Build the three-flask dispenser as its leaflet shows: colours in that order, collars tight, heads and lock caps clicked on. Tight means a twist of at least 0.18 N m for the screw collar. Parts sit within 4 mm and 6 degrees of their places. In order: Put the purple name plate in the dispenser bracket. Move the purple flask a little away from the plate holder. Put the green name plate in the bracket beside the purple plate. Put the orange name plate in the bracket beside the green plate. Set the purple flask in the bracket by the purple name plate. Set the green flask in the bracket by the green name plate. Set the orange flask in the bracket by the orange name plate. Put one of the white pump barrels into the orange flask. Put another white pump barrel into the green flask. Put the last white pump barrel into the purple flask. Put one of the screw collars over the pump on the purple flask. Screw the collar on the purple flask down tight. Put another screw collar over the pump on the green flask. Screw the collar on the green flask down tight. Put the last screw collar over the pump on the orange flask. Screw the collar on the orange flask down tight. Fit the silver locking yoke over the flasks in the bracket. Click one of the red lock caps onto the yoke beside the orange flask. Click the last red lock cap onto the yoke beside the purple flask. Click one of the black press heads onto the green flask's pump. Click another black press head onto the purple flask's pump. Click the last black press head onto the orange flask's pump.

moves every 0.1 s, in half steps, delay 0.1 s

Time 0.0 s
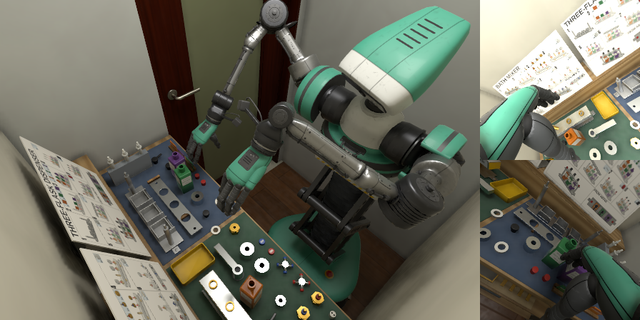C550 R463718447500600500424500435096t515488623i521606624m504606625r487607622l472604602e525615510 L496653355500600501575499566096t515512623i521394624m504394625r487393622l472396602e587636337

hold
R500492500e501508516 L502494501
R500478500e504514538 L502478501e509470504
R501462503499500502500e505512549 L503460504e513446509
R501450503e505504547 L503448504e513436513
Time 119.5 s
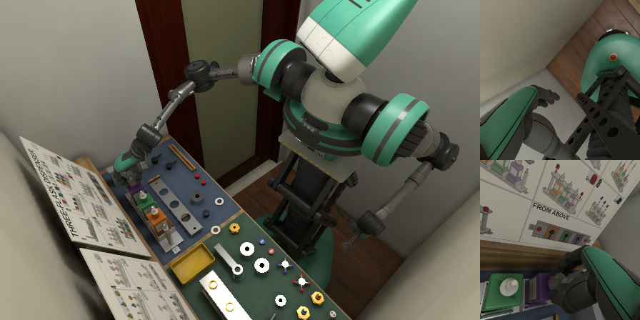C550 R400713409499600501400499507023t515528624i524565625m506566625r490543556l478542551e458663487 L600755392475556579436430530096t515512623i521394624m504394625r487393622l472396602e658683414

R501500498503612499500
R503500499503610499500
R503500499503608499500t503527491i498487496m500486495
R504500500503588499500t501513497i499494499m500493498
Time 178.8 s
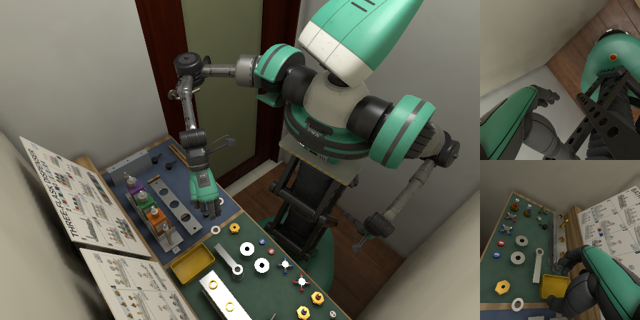C550 R476697370499600500530500405043t514518624i524576626m506576625r490540566l479539559e453646476 L606755391468556576433430524096t515512623i521394624m504394625r487393622l472396602e661683418

B502505516
B502505514
B502504512
B502503510
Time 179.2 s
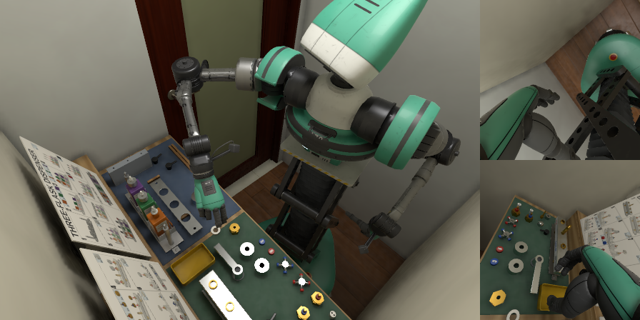C550 R479697365499600500533500406043t514518624i524576626m506576625r490540566l479539559e452646469 L608755390465556575432429521096t515512623i521394624m504394625r487393622l472396602e662683420

B501502508
B501502505
hold
hold
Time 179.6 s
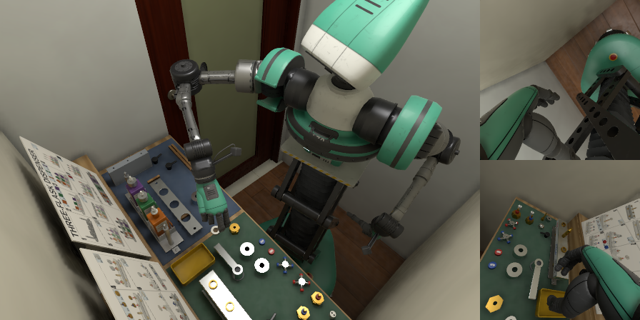C550 R481697362499600500535500406043t514518624i524576626m506576625r490540566l479539559e452646466 L609755390464556575432429520096t515512623i521394624m504394625r487393622l472396602e663683421

hold
hold
hold
hold
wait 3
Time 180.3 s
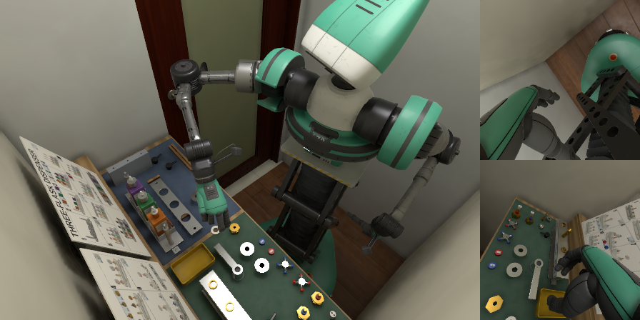C550 R480697362499600500535500406043t514518624i524576626m506576625r490540566l479539559e452646466 L609755390464556575432429520096t515512623i521394624m504394625r487393622l472396602e663683421

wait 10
B499502506
B498506519
B495510535
B493515549
B492518560
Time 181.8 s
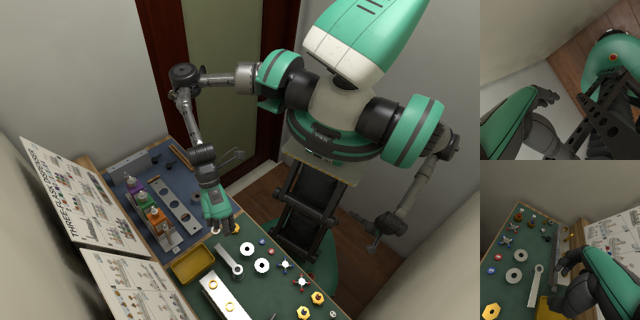C550 R491698353500600500543500410043t514518624i524576626m506576625r490540566l479539559e453646454 L616755393457556571430430514096t515512623i521394624m504394625r487393622l472396602e667683428

B491520567
B490521571
B489521571
B490520567
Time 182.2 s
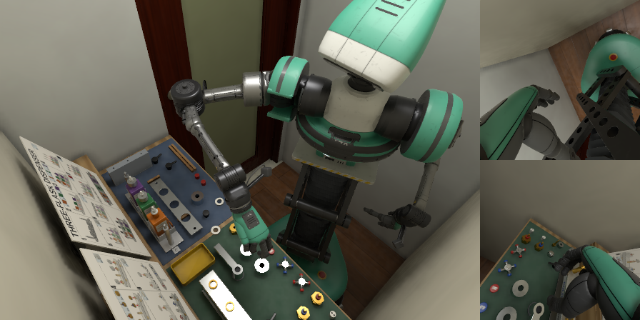C550 R514698338499600500559500419043t514518624i524576626m506576625r490540566l479539559e459646428 L631755400445556562429429501096t515512623i521394624m504394625r487393622l472396602e675683447

B492518559
B494514548
B495510534
B497506519
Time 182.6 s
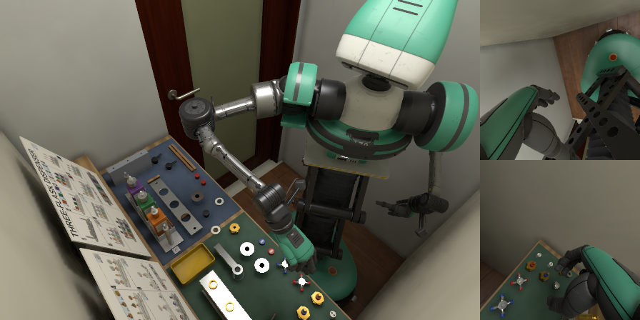C550 R539697329499600500572501431043t514518624i524576626m506576625r490540566l479539559e467646410 L643755410435556551430429489096t515512623i521394624m504394625r487393622l472396602e678683460

hold
hold
hold
hold
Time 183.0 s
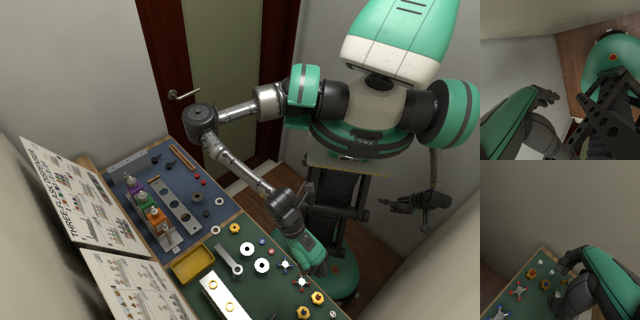C550 R540697328499600500573500431043t514518624i524576626m506576625r490540566l479539559e468646409 L643755410435556551430429488096t515512623i521394624m504394625r487393622l472396602e678683461

hold
hold
hold
hold
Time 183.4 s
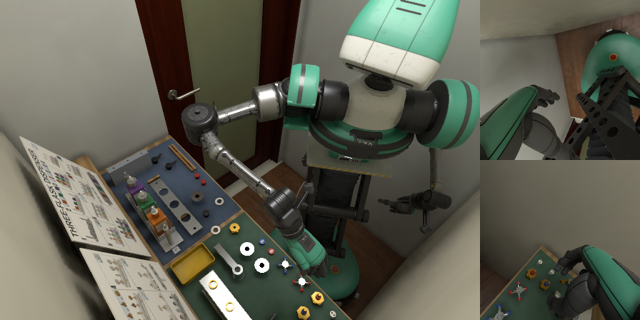C550 R540697328499600500573500431043t514518624i524576626m506576625r490540566l479539559e468646409 L643755410435556551430429488096t515512623i521394624m504394625r487393622l472396602e678683461

hold
R499514481
R499528460500502500500
R498544441500504500500
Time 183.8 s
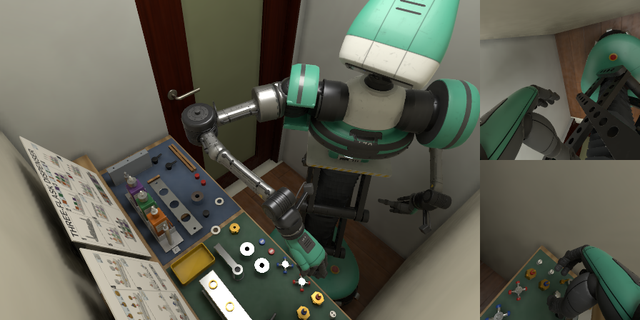C550 R540700324499600500573500431043t514518624i524576626m506576625r490540566l479539559e469647406 L643755410435556551430429488096t515512623i521394624m504394625r487393622l472396602e678683461

R496554427500504500500
R494558421500506500500
R496558420498506501500
R496558420497506499500
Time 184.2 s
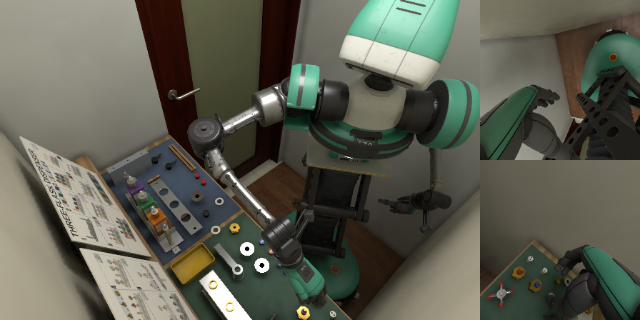C550 R539713308499600501570501429043t514518624i524576626m506576625r490540566l479539559e476653394 L643755410435556551430430488096t515512623i521394624m504394625r487393622l472396602e678683461

R495558419497508499500e544524448
R496560417498508501500e552524445
R496558417498506501500e559528445
R496558420498506501500e565532450
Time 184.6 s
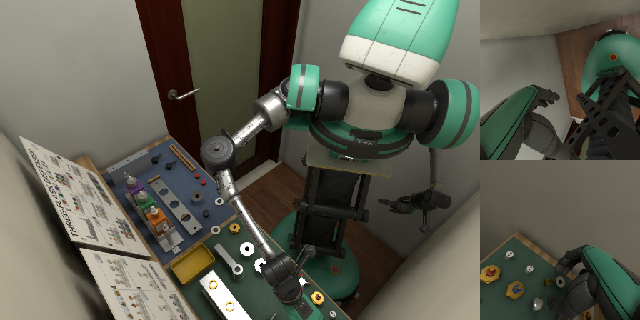C550 R538724293499600501567501426043t514518624i524576626m506576625r490540566l479539559e487659382 L643755410435556551430429488096t515512623i521394624m504394625r487393622l472396602e678683461

R495552426497506499500e570530454
R496540442
R499528460
R500516478
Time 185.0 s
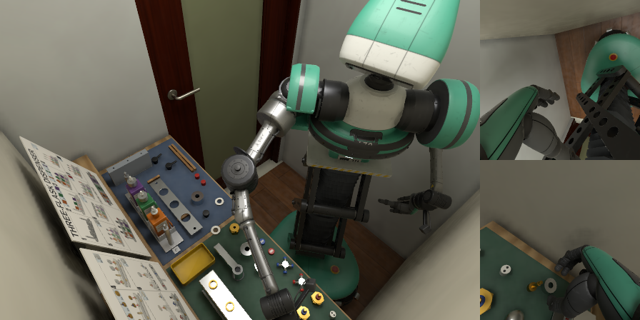C550 R537735279499600501565501424043t514518624i524576626m506576625r490540566l479539559e501664374 L643755410435556551430429488096t515512623i521394624m504394625r487393622l472396602e678683461

hold
hold
hold
hold
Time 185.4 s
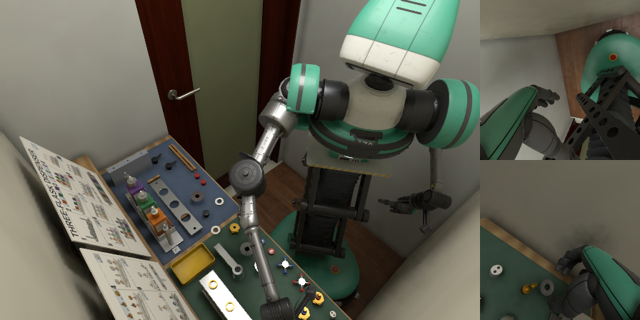C550 R537735278499600500565501424043t514518624i524576626m506576625r490540566l479539559e502665373 L643755410435556551430429488096t515512623i521394624m504394625r487393622l472396602e678683461

R498522501
R498544501t501502500i500497500m500497500
R499552503t501505500i500494500m500495500
R501544502i500494500m500495500
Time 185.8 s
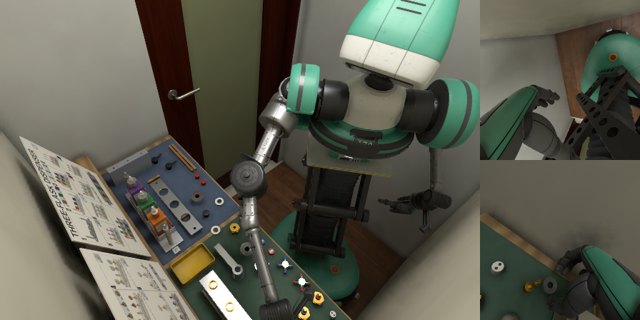C550 R537741278499600500565501424041t515519624i524574626m506574625r490540566l479539559e505668373 L643755410435556551430429488096t515512623i521394624m504394625r487393622l472396602e678683461

R500526500t500504500i500494500m500495500
R500510500t500503500i500494500m500495500
Rt500503500i500494500m500495500
Rt500503500i500494500m500495500
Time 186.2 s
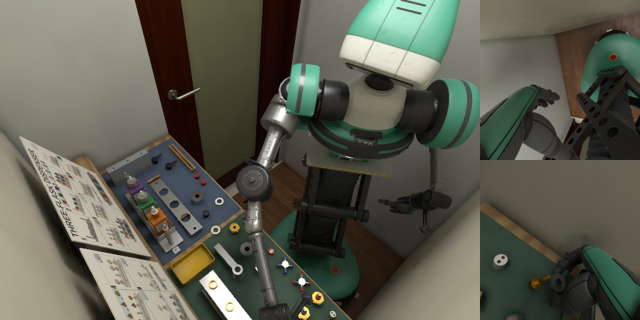C550 R536746278499600500565500424029t515523624i524566626m506568625r490540566l479539559e507670373 L643755410435556551430429488096t515512623i521394624m504394625r487393622l472396602e678683461

Rt500499500i500499500m500495500
Rt500505499i500496499m500498499
Rt501516496i499492497m500494497r500500498l500500498
Rt502527492i498487495m500490495r500500497
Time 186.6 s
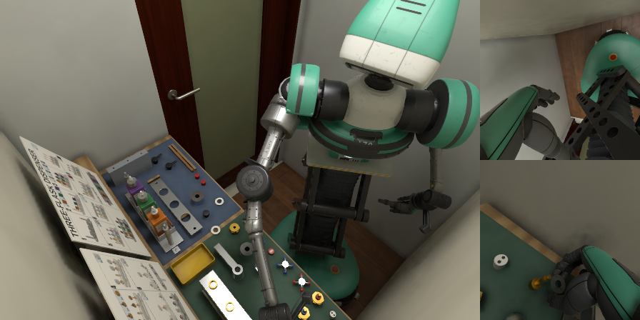C550 R536746278499600500565500424027t515523624i524564626m506565626r490540566l479539559e507670373 L643755410435556551430429488096t515512623i521394624m504394625r487393622l472396602e678683461

R500494500500502500500t502521495i498490497m500492497l500500497
R498474501500504500500i498490497m499491497r500500497
R496450505500504500500t503520495r500500497l501501498
R485428513500508500500i498489497r500500497l501501498e439458518
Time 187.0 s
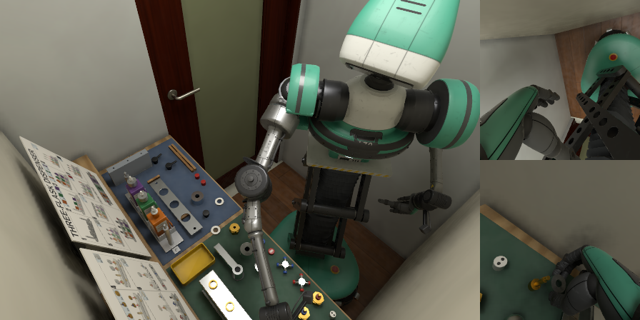C550 R536743278499600500563500423024t514525624i524564625m506564625r490540562l479540556e503668374 L643755410435556551430429488096t515512623i521394624m504394625r487393622l472396602e678683461

R478420520500512500500t503521494i498488496m500490496r500500497l500501498
R474434523500512500500t504524493i498487496m500489496l500500498
R478454520502508499500t504527491i498485495m500488495r500501497l500500498
R486478512502504499500t504528491l500501498
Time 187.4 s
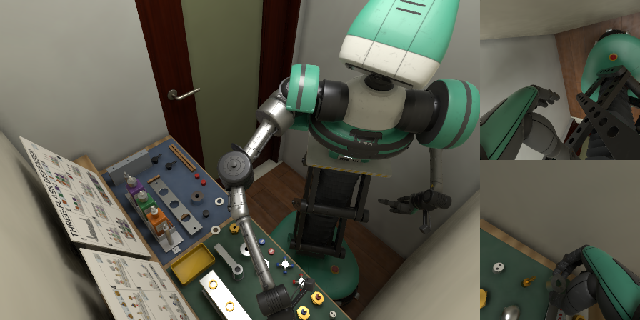C550 R532728282499600499557500418024t515525624i524563626m506564625r490540559l479540554e491660379 L643755410435556551430429488096t515512623i521394624m504394625r487393622l472396602e678683461

Rt503524492i498486495m500489495l500501498
Rt502519495i498489497m500492497r499501498
hold
Rr499501499
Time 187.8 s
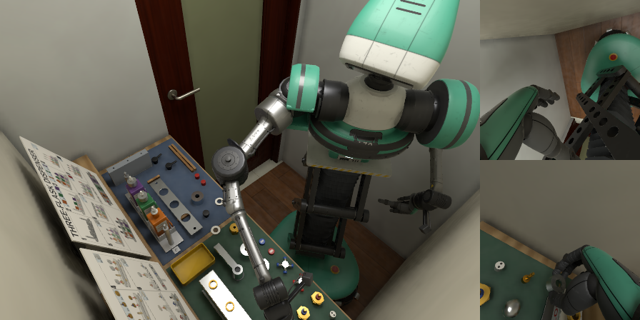C550 R531727283499600500556500417024t515525624i524564626m506564625r490541557l478541551e490659380 L643755410435556551430429488096t515512623i521394624m504394625r487393622l472396602e678683461

Rr500502499e502514503
R500498500e506532508
Re510542510
Re511542509
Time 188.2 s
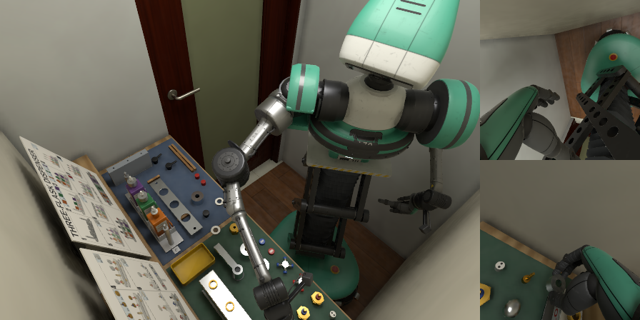C550 R531726283499600500556500417024t515525624i524563626m506564625r490543556l478541551e491665381 L643755410435556551430429488096t515512623i521394624m504394625r487393622l472396602e678683461

Re514542510
Re518544509
R499498498e521542510
Re525540507
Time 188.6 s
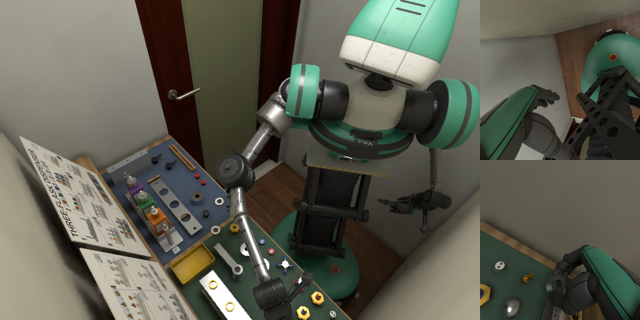C550 R531726283500600500556500417024t515525624i524563626m506564625r490543556l478541551e495674383 L643755410435556551430429488096t515512623i521394624m504394625r487393622l472396602e678683461

R499500498499500503500e527540508
R498500501e532540507
Re533538506
hold
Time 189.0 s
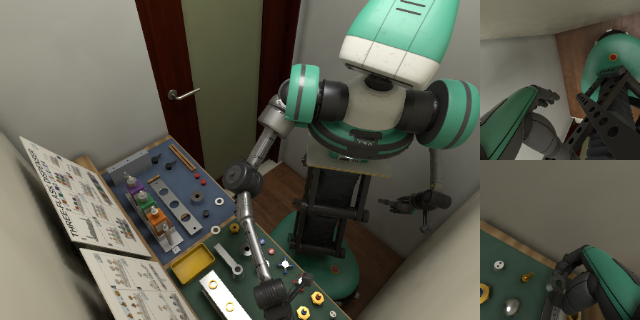C550 R531726283499600500556501417024t515525624i524563626m506564625r490543556l478541551e501682384 L643755410435556551430429488096t515512623i521394624m504394625r487393622l472396602e678683461

Re513510501
R499498498
hold
hold
